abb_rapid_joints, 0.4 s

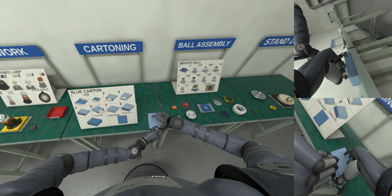R joints 19 44 -59 110 12 -42 38, 449 -116 38, 13 8 -99, 85 51 15, 71, tips 17 -14 123, 15 101 125, 6 43 75, -10 40 66, -21 39 60. L joints 26 24 -92 93 -72 -31 36, 405 -90 42, 91 -22 -34, 19 97 -13, 0, tips 21 -44 80, 17 -49 125, 6 -43 75, -10 -40 66, -22 -39 60. Torso joints 805. Base. Head -6 50. Camera 124 -7 713, 64 -7 -77, -10 -99 0
T_ROB_R: MoveAbsJ [19.2,44.1,-59.2,109.9,12.4,-42.1,38.2], vmax, fine, tool0;
T_ROB_R: g_MoveTo 70.8;
T_ROB_R: Set_thumb [16.6,-13.8,122.5];
T_ROB_R: Set_index [14.9,100.7,124.8];
T_ROB_R: Set_middle [6.1,43.2,74.5];
T_ROB_R: Set_ring [-9.7,40.0,66.1];
T_ROB_R: Set_little [-21.4,39.0,59.7];
T_ROB_L: MoveAbsJ [26.2,23.6,-91.6,93.3,-72.3,-30.9,36.2], vmax, fine, tool0;
T_ROB_L: g_MoveTo 0.0;
T_ROB_L: Set_thumb [21.0,-44.0,80.2];
T_ROB_L: Set_index [17.0,-48.6,124.8];
T_ROB_L: Set_middle [6.2,-43.5,74.7];
T_ROB_L: Set_ring [-10.2,-39.9,66.0];
T_ROB_L: Set_little [-22.5,-39.2,59.6];
Set_torso [805.5];
Set_base [0.0,0.0,0.0];
Set_head [-5.9,50.0];

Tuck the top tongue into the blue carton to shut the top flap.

T_ROB_R: MoveAbsJ [24.5,46.8,-63.9,107.1,22.2,-36.9,30.0], vmax, fine, tool0;
T_ROB_R: g_MoveTo 53.5;
T_ROB_R: Set_thumb [14.6,-10.9,123.5];
T_ROB_R: Set_index [15.8,91.5,126.7];
T_ROB_R: Set_middle [5.7,43.4,74.4];
T_ROB_R: Set_ring [-9.9,40.3,65.6];
T_ROB_R: Set_little [-20.9,39.4,59.5];
T_ROB_L: MoveAbsJ [26.7,23.6,-91.4,93.7,-70.8,-30.5,35.2], vmax, fine, tool0;
T_ROB_L: Set_thumb [21.5,-45.0,80.5];
T_ROB_L: Set_index [16.1,-51.9,125.7];
T_ROB_L: Set_middle [6.2,-43.3,75.0];
T_ROB_L: Set_ring [-10.0,-39.8,66.8];
